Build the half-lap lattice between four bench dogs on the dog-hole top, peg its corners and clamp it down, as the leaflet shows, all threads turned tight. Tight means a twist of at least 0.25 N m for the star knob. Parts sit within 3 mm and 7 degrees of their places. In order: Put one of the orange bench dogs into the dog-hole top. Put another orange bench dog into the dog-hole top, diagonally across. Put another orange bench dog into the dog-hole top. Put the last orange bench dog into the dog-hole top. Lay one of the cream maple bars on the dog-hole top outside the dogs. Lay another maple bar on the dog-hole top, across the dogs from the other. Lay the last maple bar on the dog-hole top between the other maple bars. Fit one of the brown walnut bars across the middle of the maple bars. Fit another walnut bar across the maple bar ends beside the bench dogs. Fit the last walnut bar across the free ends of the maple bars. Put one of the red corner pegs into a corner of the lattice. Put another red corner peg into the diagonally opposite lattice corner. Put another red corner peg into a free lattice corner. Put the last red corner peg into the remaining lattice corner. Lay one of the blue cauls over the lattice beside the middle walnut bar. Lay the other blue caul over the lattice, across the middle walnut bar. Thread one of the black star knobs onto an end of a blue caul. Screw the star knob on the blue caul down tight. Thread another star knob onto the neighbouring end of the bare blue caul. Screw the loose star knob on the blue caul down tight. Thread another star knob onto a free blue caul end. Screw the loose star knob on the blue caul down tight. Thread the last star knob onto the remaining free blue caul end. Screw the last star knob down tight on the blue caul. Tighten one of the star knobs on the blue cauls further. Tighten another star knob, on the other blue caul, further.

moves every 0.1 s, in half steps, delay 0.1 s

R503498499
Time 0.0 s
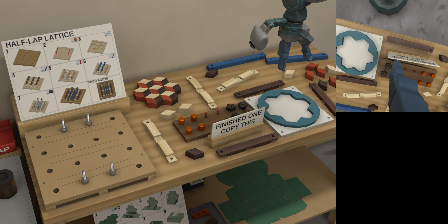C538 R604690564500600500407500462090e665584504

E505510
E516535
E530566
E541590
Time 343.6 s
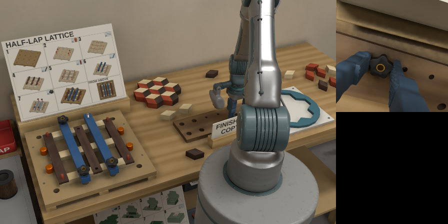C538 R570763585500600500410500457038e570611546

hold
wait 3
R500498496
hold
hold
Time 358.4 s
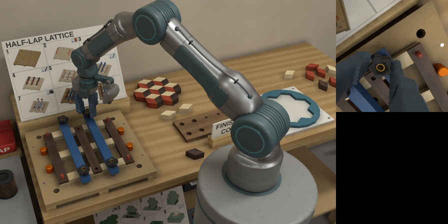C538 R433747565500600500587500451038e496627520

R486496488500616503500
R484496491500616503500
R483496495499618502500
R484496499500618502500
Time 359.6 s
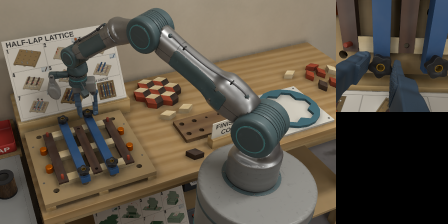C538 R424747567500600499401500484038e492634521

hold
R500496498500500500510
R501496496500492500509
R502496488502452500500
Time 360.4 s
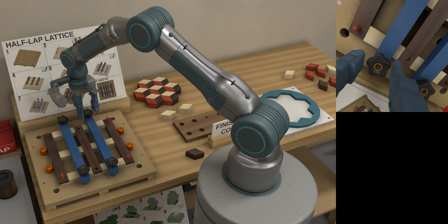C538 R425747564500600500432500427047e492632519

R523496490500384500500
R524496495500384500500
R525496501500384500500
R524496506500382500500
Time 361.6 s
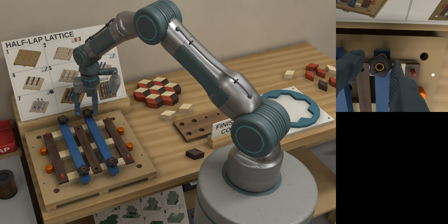C538 R434747569499600499598501518047e497628522

R499496502502484501500
R503496490500546500500
R505496482500592500500
R503496480500614500500
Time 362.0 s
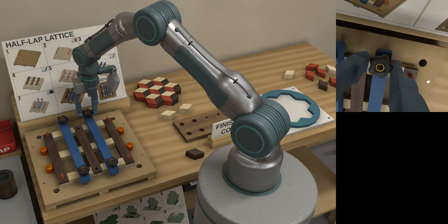C538 R434747569500600499594500534040e497629523

R499496478500618500500
R495496480500618502500
R490496482499618502500
R487496485498616501500
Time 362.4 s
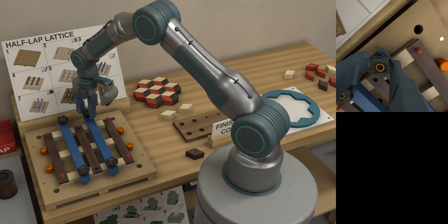C538 R433748565500600500581500441040e496627520

R486496488499616501500
R483496493500616503500
R482496497499616502500
R482496501500616502500
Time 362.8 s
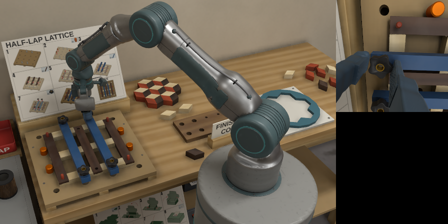C538 R429748563501600500507500400040e494629519

R484496505500616502500
R485496508500616502500
R488496513501618502500
R491496515501618502500
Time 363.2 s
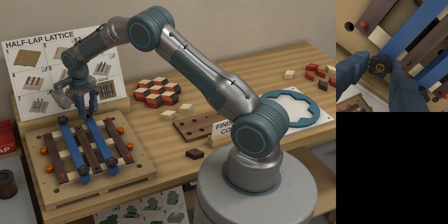C538 R425748564501600499429500430040e493632520

R495496516502608501500
R500496509502568501500
R501496502
hold
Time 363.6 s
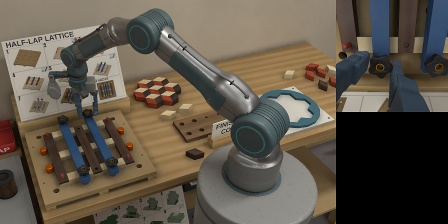C538 R424748567500600499401500486040e492635521

R502496498502500500500
hold
hold
R502496498500500500510
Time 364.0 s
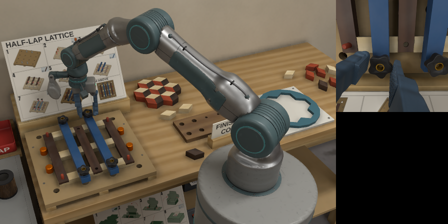C538 R424748567500600500401500486040e492634521

R501496496500492500507
R504496488500452500500
R507496481500408500500
R512496481500386500500
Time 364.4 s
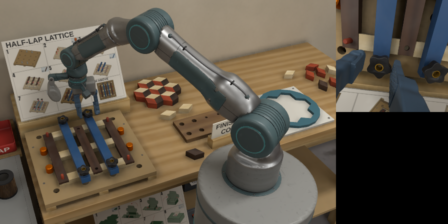C538 R424748565500600500407500463047e492634520

R517498484500384500500
R520498489500384500500
R523496490500384500500
R526496495500384500500
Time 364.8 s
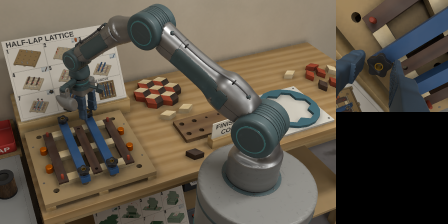C538 R427748563500600500469500405047e493630519

R525496501500382500500
R524496506500382500500
R523498507500384500500
R519498511500384500500
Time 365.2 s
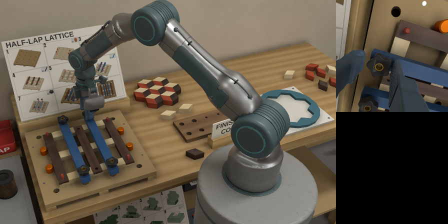C538 R432747563499600500553500415047e496627519

R516496515501384498500
R511496520502384499500
R508496520500384500500
R503498520500382500500
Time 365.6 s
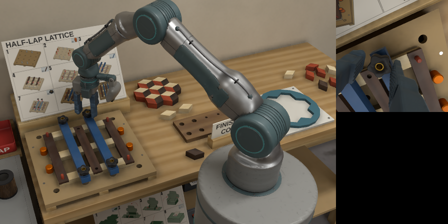C538 R434747567500600500599500485047e497627521

R497498518500390500484
R496498509500432500500
R499496502502484501500
R505496491502546501500
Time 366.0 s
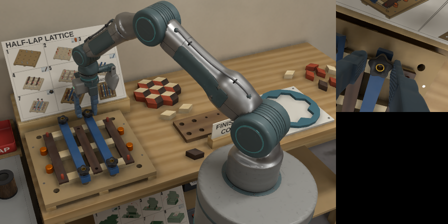C538 R433748570500600499589500546039e497630523

R506496483500592500500
R504496478499614502500
R499496478500618502500
R496496480500616500500
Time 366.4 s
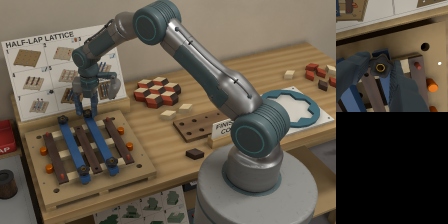C538 R434748567500600500598500481038e497628521

R492496481498616501500
R488496484498616501500
R486496488499616501500
R484496491499616502500
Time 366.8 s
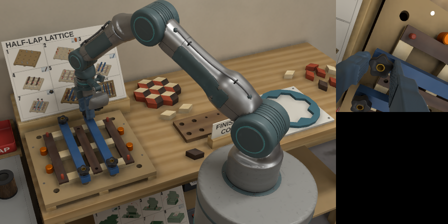C538 R432748564500600500558500419038e495628520

R483496495499616502500
R482496499500616502500
R484496504500618502500
R485496508500618502500
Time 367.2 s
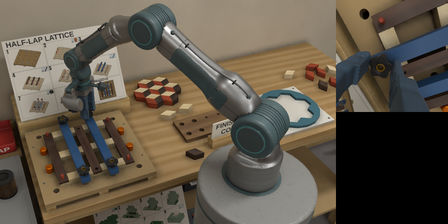C538 R427748563501600499465500406038e493630519

R488496511501616502500
R491496515501616502500
R493496515502608501500
R497496510502568501500
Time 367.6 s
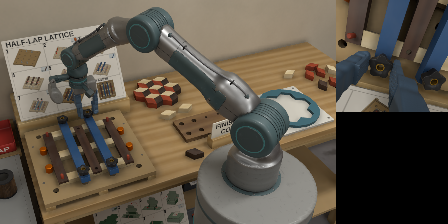C538 R424748566500600499406500466038e492634520

R501496502502524500500
R502496498502504500500
hold
hold
R500496498500500500510
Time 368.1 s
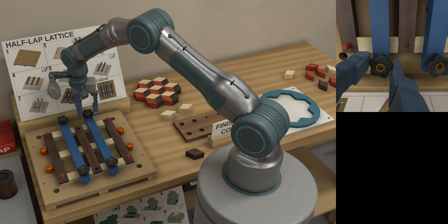C538 R424748567500600500401500486038e492634521

R501496496500492500509
R501494490500452500500
R503494482500408500500
R512496481500386500500
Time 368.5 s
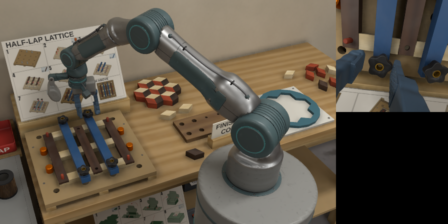C538 R424748566500600500407500463047e492634520

R518498483500382500500
R522498487500384500500
R523496490500384500500
R526498495500384500500
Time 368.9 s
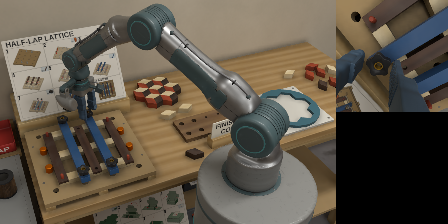C538 R427748562500600500469500405047e493630519

R525498501500384500500
R524496506500384500500
R523496507500382500500
R519496511500382500500
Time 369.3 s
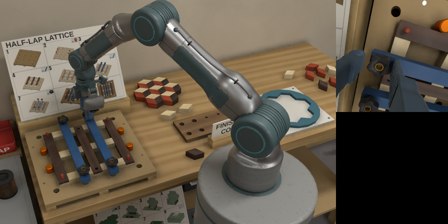C538 R432748563499600500552500415047e495627519

R516498515501384498500
R512498521502384499500
R508496521500384500500
R501496520500384500500
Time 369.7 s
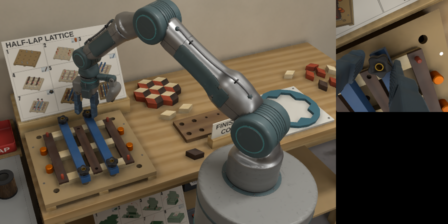C538 R434748567500600500599500486047e497627521

R497498518500390500484
R496498509502432500500
R500496500502484501500
R504496488500544500500
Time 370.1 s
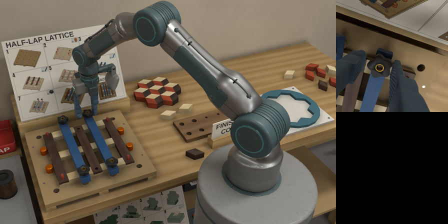C538 R433748570500600500589500546040e497630523

R505496482500592500500
R504496478500614500500
R499496478500618502500
R495496478500620502500
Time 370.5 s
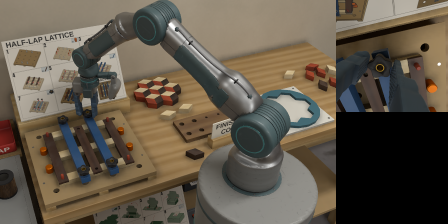C538 R434748567500600500598500483040e497628522

R490496480499618502500
R487496484499618503500
R484496488499618501500
R481496492499618502500
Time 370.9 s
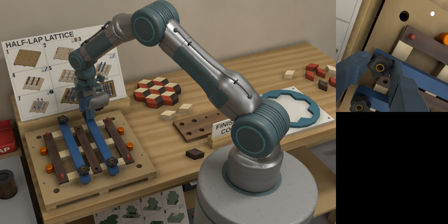C538 R431748563501600500549500413040e495628520

R480496496501618503500
R482496501500618502500
R482496505500616502500
R484496510500616502500
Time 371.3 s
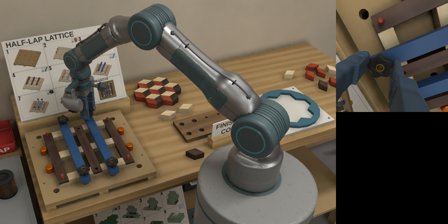C538 R428748563501600499475500403040e493630519

R487496513501618502500
R490496516501618502500
R495496516502608501500
R499496511502568501500
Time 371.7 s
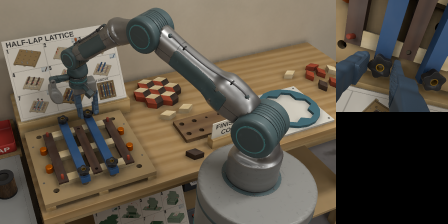C538 R424748566500600499406500467040e492634521

hold
hold
hold
R500496500502500500510
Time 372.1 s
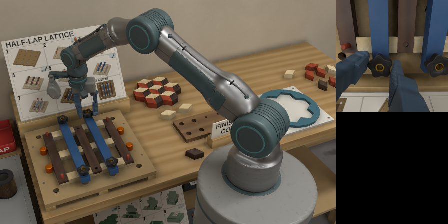C538 R424748567500600499401500486040e492635521

R500494498502492500507
R501494490502452500500
R507498481500410500500
R513498479500390500500
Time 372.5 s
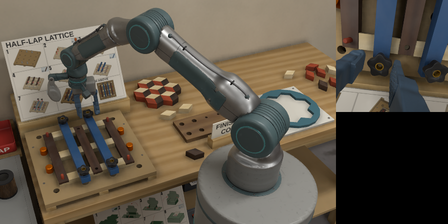C538 R424748566500600500407500463047e492634520

R516498482500388500500
R519496487500388500500
R521496491500386500500
R524496495500386500500
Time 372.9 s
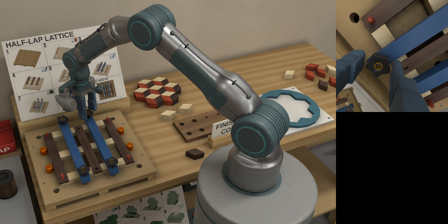C538 R427748563499600500466500406047e493630519

R525496500500388500500
R524496505500388500500
R523498506500386500500
R520498510500386500500
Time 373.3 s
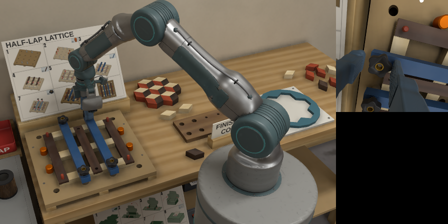C538 R431748563499600499547500412047e495627519

R517498514501386498500
R514498517501388499500
R510496520500388500500
R503496520500386500500
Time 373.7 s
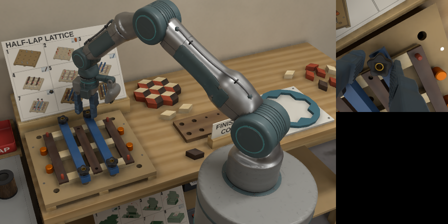C538 R434748566500600499597500477047e497627521

R498496518500394500484
R499498510502434500500
R499496502501476502500
hold
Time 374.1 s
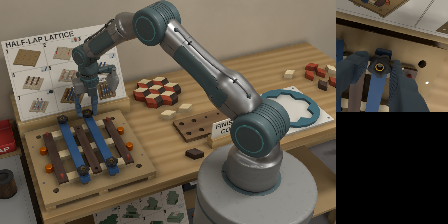C538 R433748570500600499593500538040e497629523

R502496496500510500500
R504496491500548500500
R505496482499590502500
R501496480500612502500
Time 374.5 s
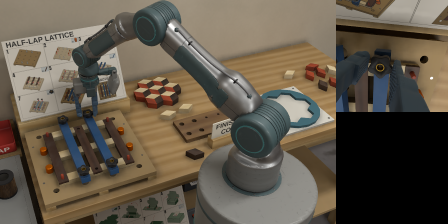C538 R434748569500600499597500524039e497629522

R497496480500614502500
R493496481500614502500
R489496483499610503500
R489496488499592503500
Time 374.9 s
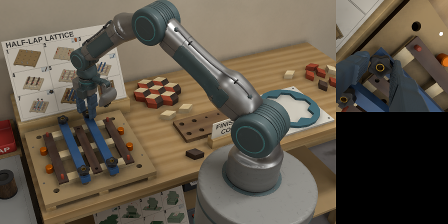C538 R433748565501600500576499435039e496628520

R491496492500574503500
R490496493500564503500
R491496495501562503500
R491496496501562503500
